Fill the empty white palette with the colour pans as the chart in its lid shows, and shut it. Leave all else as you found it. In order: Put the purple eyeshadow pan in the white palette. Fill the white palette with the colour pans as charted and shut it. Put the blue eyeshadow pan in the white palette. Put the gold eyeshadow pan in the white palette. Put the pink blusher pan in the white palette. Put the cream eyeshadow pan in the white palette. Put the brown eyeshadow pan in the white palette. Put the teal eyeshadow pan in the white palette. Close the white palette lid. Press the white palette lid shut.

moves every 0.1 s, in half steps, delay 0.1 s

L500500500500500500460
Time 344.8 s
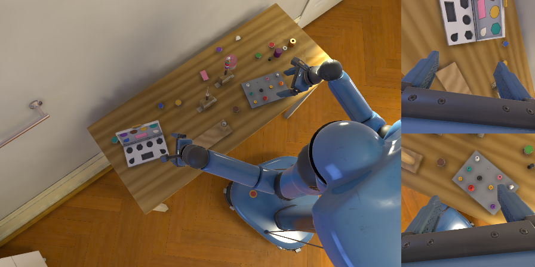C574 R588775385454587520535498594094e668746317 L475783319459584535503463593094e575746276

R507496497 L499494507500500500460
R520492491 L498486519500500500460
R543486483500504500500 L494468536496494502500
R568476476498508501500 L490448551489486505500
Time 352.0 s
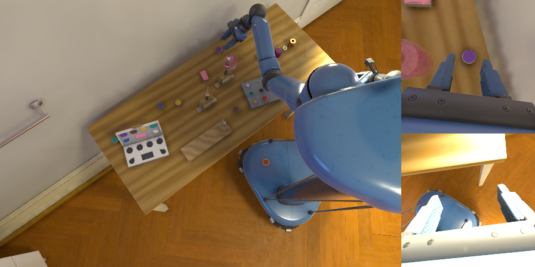C574 R675805401468587538577500564094e701788307 L532812458444582487478500598045e580774387

hold
L500500500
hold
L493508499
L484516499
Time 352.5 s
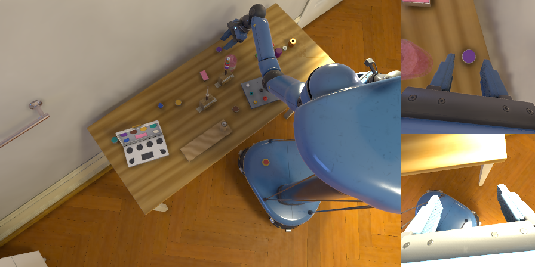C574 R675805401468587538577500564094e701788307 L532812458444582488478500598045e580774387

L479528499500504500500
L477536500500506500500
L479538499499504499500
L482532499500504500500
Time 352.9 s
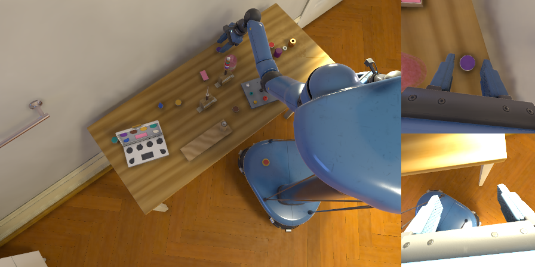C574 R675805401468587538577500564094e701788307 L527819458444582489481500598045e579774386

L487522499
R500500500 L493512499
L497504500
hold
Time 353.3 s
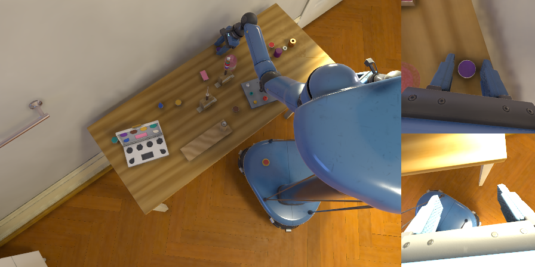C574 R675805401468587538577500564094e701788307 L524823457444582490482500598045e577774386

hold
L500500500500500500476
hold
hold
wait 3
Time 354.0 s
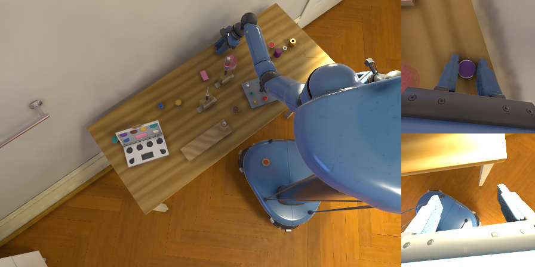C574 R675805401468587538577500564094e701788307 L524824458444582490482500598029e577774386

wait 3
L500498497500500500490
hold
L500500500
hold
hold
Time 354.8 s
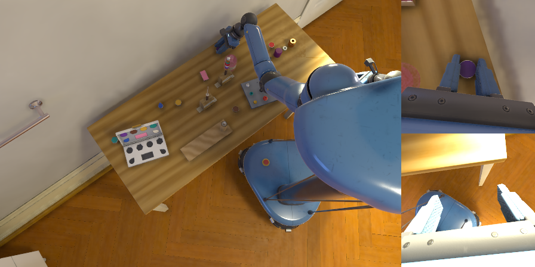C574 R675805401468587538577500564094e701788307 L524824457444582490482500598029e577774386

hold
L504484499
L510468498499502501500
L516450498499514504500
L518436496499526507500
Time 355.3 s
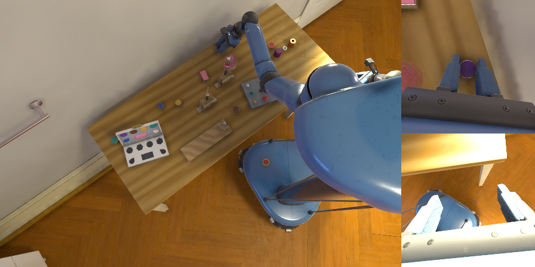C574 R675805401468587538577500564094e701788307 L525820457443582490483500599029e578774386

L517434491499530510500
L515438487500532511500
L515446487500532511500
L513450487500532511500
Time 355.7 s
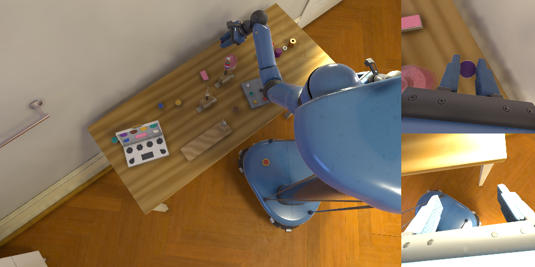C574 R675805401468587538577500564094e701788307 L529806456437578503505500600029e582780378

L513452487503534511500
L514454483503534511500
L515454481503532511500
L515454481504532510500
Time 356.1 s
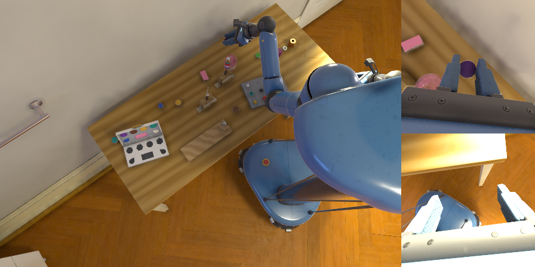C574 R675805401468587538577500564094e701788307 L533795452434572521531500595029e584785368

L514454483504534510500
L515452481506532511500
L518448481507532510500
L520444480506534508500
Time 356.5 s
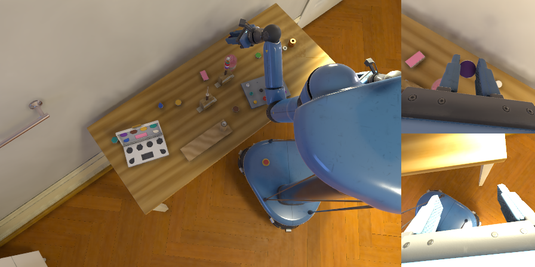C574 R675805401468587538577500564094e701788307 L536785448436565541554501584029e586788358

L521440479507532507500
L521440479507528507500
L517450483504516504500
L511466489
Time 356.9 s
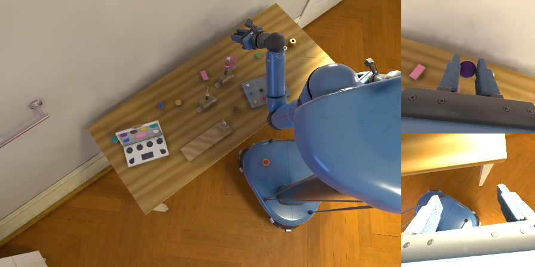C574 R675805401468587538577500564094e701788307 L541771443445559559573500568029e587790351

L507482496
L501496499500500500500
hold
hold
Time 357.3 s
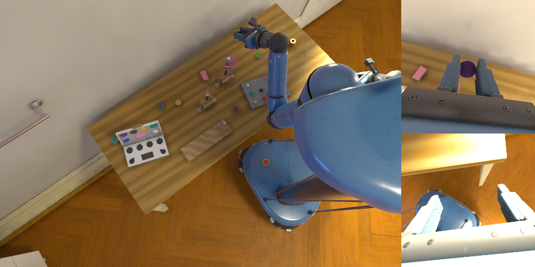C574 R675805401468587538577500564094e701788307 L543767442446558560574500567029e586790352

hold
B500504506
B500510516
L497500500 B501517528
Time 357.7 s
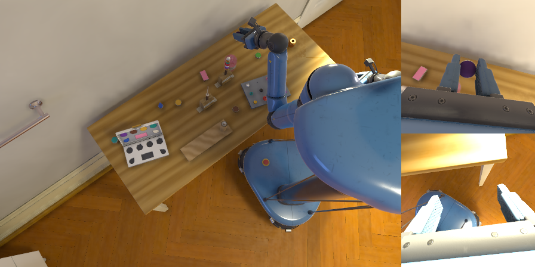C574 R674805402468587538576500564094e700788307 L542767441445558560574501567029e586790352

B501524539
B500531549
B500536557
B500540564
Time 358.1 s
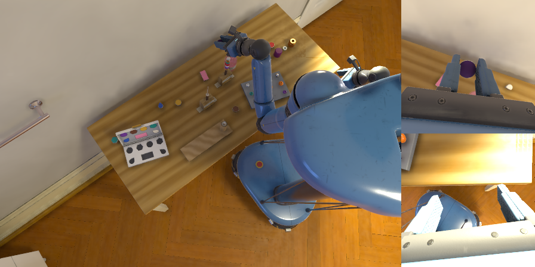C574 R653805405463587534568500573094e690788314 L517767429438558553566501576029e571790345

B499543570
B498545573
B499546575
B499545575
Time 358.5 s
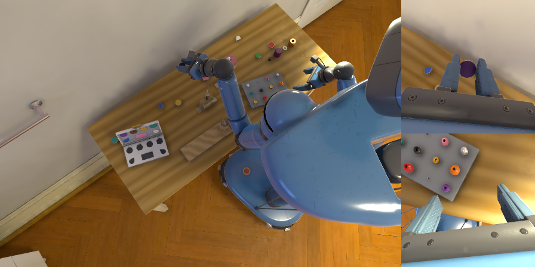C574 R614805404457587525551500586094e670788323 L476767398429559539548500588029e547790328

B499544574
B499542570
B499539564
B500535557
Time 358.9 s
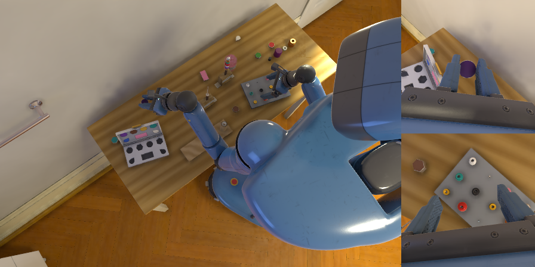C574 R574805394453587515530500595094e647788328 L441767357422559522527500596029e526790305

B500530549
B500524539
B500517528
B501510517
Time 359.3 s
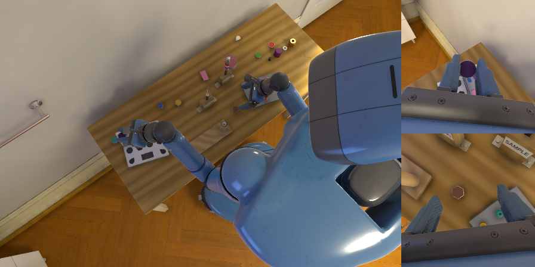C574 R548805381451587508515500599094e631788328 L422767324420559509512500599029e515790286

hold
hold
hold
hold
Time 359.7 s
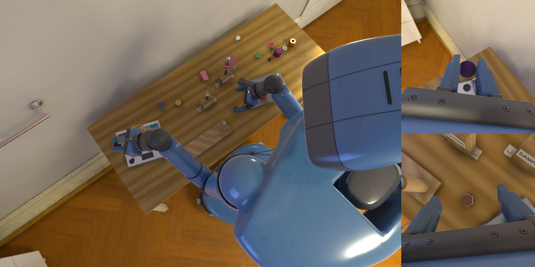C574 R544805379451587506512500599094e628788328 L420767318419559507509500600029e514790282

hold
L498502498
L500512502
L504528506500500498500
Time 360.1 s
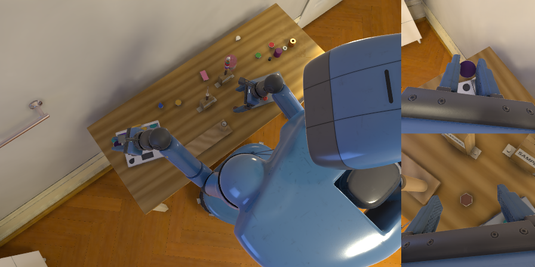C574 R544805379451587506512500599094e628788328 L420767318419558507508500600029e514790283

L508554510500502492500
L511576514499504484500
L513588513497506476500
L515592513497506472500
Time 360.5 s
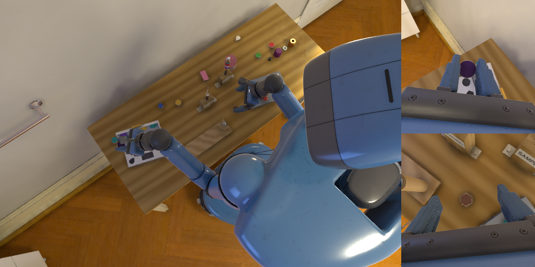C574 R544805379450587506512500599094e628788328 L422778320423564507510500600029e518791280

L513594511497506472500
L510590510497506474500
L506578506499506480500
L502562504499504486500
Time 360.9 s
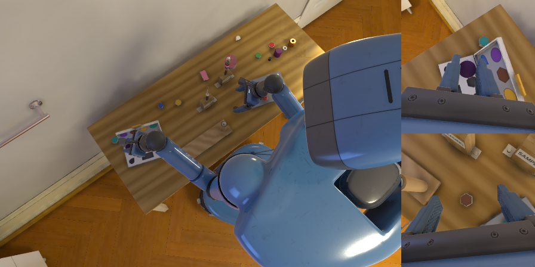C574 R544805379451587506512500599094e628788328 L424799323438578509514500599029e519791279

L498542504
L498524504
L500510502
L500502500
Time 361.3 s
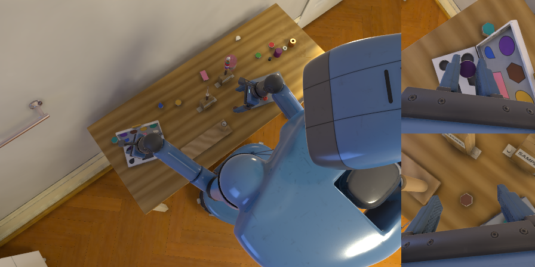C574 R544805379451587506512500599094e628788328 L424810324444582509516500599029e520791278

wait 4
L500498500
L500498502
hold
L500498500
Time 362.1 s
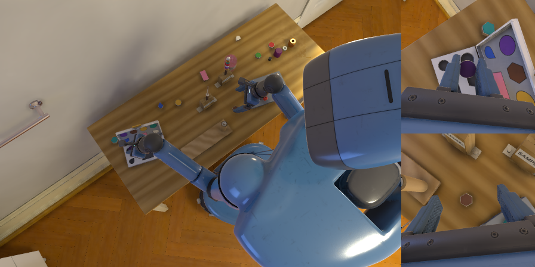C574 R544805379451587506512500599094e628788328 L424810324443582510516500599029e520791278

hold
hold
L494506500
L488514503
L484524505
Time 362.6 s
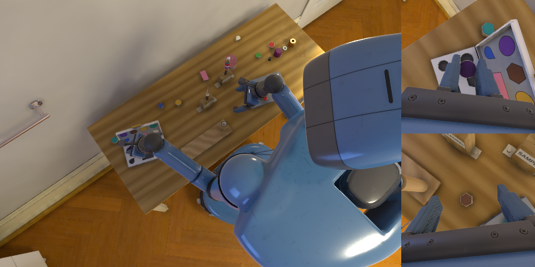C574 R544805379450587506512500599094e628788328 L423810324443582509516500599029e519791278

L480528505
L482528503
L488524503
L494518502
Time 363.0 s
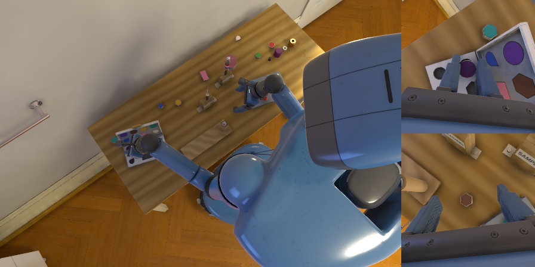C574 R544805379451587506512500599094e628788328 L419816325443582509516500599029e518791279

L496510500
hold
L500500500
hold
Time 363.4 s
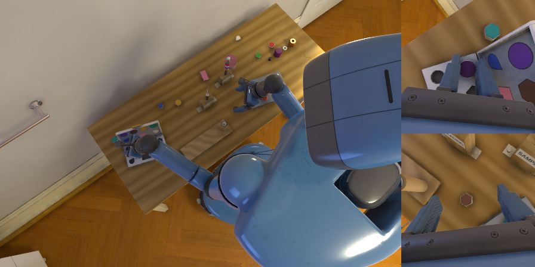C574 R544805379451587506512500599094e628788328 L418819325443582510516500599029e518791279

hold
L500500500
L500502500
L500504500498500500500
L500506500
L500506500500500500500
L500504500
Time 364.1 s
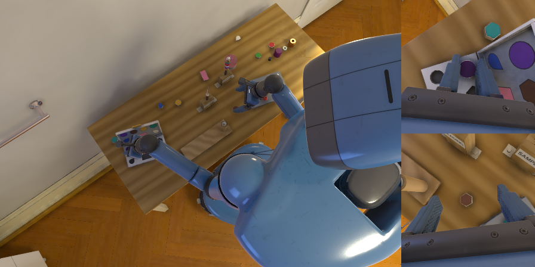C574 R544805379451587506512500599094e628788328 L418820325443582509516501599029e518791279

L500502500
hold
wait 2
L502502500500500500510
L502502500500500500507
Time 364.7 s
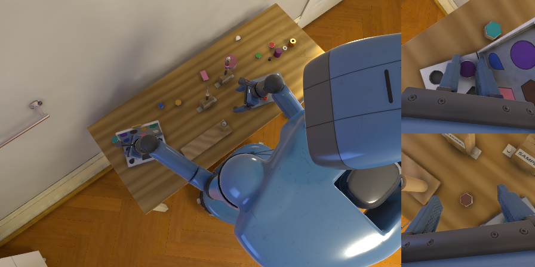C574 R544805379451587506512500599094e628788328 L418821325443582509516500599029e518791279

L500500500
hold
hold
hold
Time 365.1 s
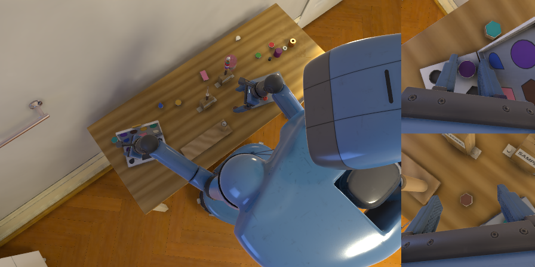C574 R544805379451587506512500599094e628788328 L418821325443582509516500599036e518791279

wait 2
L506488500
L516474499500500500503
L538464500500506502500
L564462501500514502500
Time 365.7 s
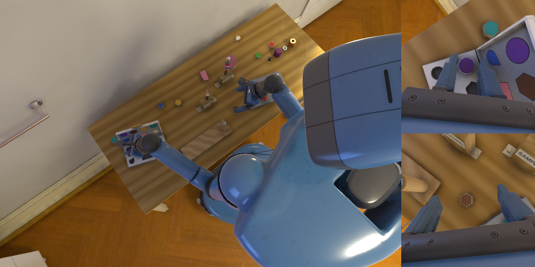C574 R544805379451587506512500599094e628788328 L421817325443582509517500599036e519791279

L584470504500518502500
L596482508502520504500
L603492515502522504500
L601496521500522502500
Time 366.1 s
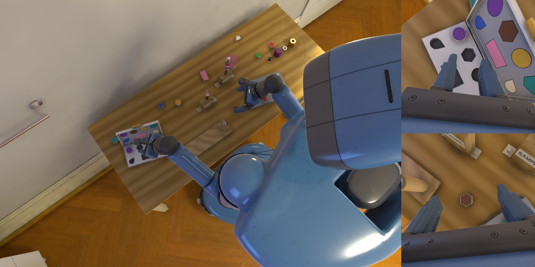C574 R544805379451587506512500599094e628788328 L441811327443580518531500595039e531792271

L598500532500524500500
L592502546502524500500
L579502565500524500500
L560502583500524498500
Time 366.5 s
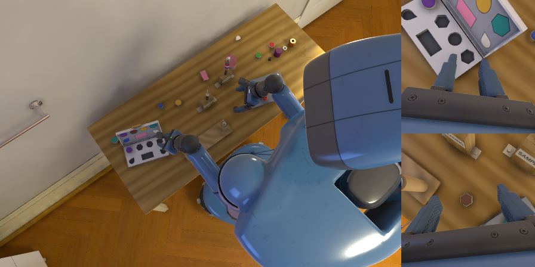C574 R544805379451587506512500599094e628788328 L462811335446580528547501588039e540790259

L528500597500522496500
L501500604498520496500
L479498605498520496500
L466498598500518496500
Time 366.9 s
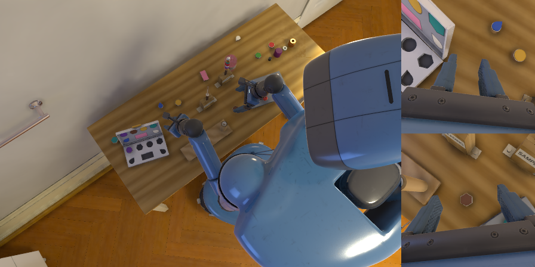C574 R544805379451587506512500599094e628788328 L466811356453581535561501579039e531792268

L462500588500514498500
L465502576500510498500
L480504549
L493504524500502500500
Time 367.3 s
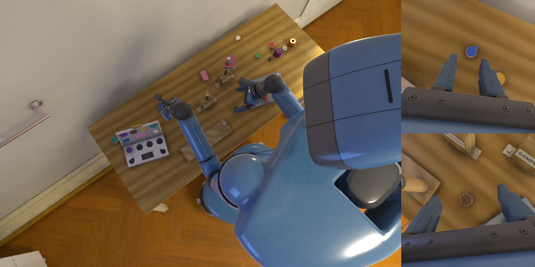C574 R544805379451587506512500599094e628788328 L458812375458582539568500573039e521790285

L498502510
hold
hold
hold
hold
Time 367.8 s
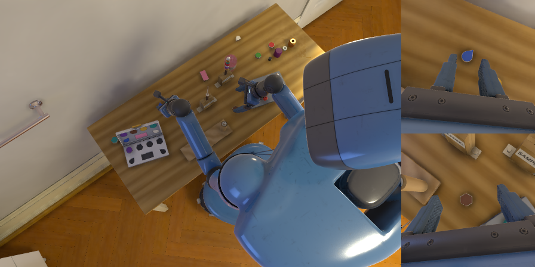C574 R544805379451587506512500599094e628788328 L458812377458582539568500573039e520790288

L496506504
L490516508
L485526513
L483532515
